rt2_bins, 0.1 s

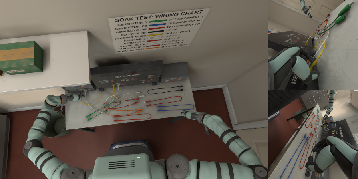R 350 -401 125, 39 -12 -91, 29 96 0, 8, tips 14 25 91, 15 54 92, 5 37 62. L 562 274 24, 37 -36 -86, 2 93 -38, 2, tips 15 -29 90, 16 -48 91, 6 -38 52. Base. Camera 224 -50 1218, 28 -4 -96, -12 -99 0

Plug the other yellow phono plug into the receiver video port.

0 128 128 128 128 128 128 229 128 128 128 128 128 128 128 128 128 128 128 128 128 128 128 255 128 130 129 128 126 129 128 128 128 128 128 128
